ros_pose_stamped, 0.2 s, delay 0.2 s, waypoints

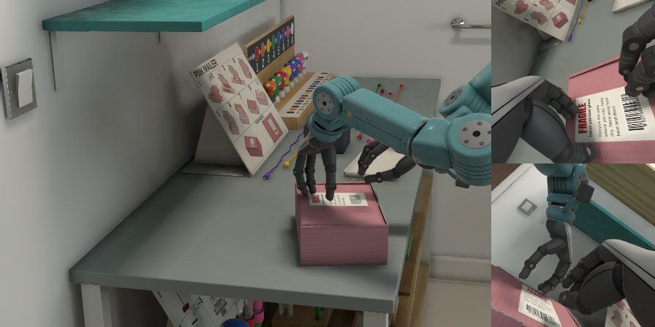R 492 89 131, 81 9 -58, 59 -7 81, 5, tips 15 36 124, 21 56 126, 4 55 125. L 585 126 106, -7 9 -99, -61 78 11, 52, tips 15 -12 124, 21 -78 126, 4 -79 126. Base. Camera 475 1650 653, 16 -94 -30, -99 -15 -3
right_pose: {position: {x: 0.4917, y: 0.0891, z: 0.1310}, orientation: {x: 0.637, y: 0.619, z: 0.362, w: 0.281}}
right_gripper: {position: 0.0048}
right_thumb: {thumb_x: 0.0152, thumb_y: 0.0358, thumb_z: 0.1240}
right_index: {index_x: 0.0209, index_y: 0.0559, index_z: 0.1256}
right_middle: {middle_x: 0.0036, middle_y: 0.0554, middle_z: 0.1253}
left_pose: {position: {x: 0.5846, y: 0.1265, z: 0.1057}, orientation: {x: 0.327, y: -0.943, z: -0.055, w: 0.018}}
left_gripper: {position: 0.0520}
left_thumb: {thumb_x: 0.0153, thumb_y: -0.0118, thumb_z: 0.1241}
left_index: {index_x: 0.0209, index_y: -0.0782, index_z: 0.1257}
left_middle: {middle_x: 0.0036, middle_y: -0.0793, middle_z: 0.1263}
base: {forward: 0.0000, left: 0.0000, turn_left: 0.000}

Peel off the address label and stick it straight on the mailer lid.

right_pose: {position: {x: 0.4915, y: 0.0896, z: 0.1311}, orientation: {x: 0.637, y: 0.619, z: 0.362, w: 0.282}}
right_gripper: {position: 0.0000}
right_thumb: {thumb_x: 0.0152, thumb_y: 0.0388, thumb_z: 0.1245}
right_index: {index_x: 0.0209, index_y: 0.0507, index_z: 0.1256}
right_middle: {middle_x: 0.0037, middle_y: 0.0509, middle_z: 0.1252}
left_pose: {position: {x: 0.5754, y: 0.1246, z: 0.0991}, orientation: {x: 0.332, y: -0.941, z: -0.058, w: 0.025}}
left_gripper: {position: 0.0541}
left_thumb: {thumb_x: 0.0154, thumb_y: -0.0118, thumb_z: 0.1242}
left_index: {index_x: 0.0209, index_y: -0.0809, index_z: 0.1257}
left_middle: {middle_x: 0.0040, middle_y: -0.0802, middle_z: 0.1259}
base: {forward: 0.0001, left: 0.0000, turn_left: 0.000}
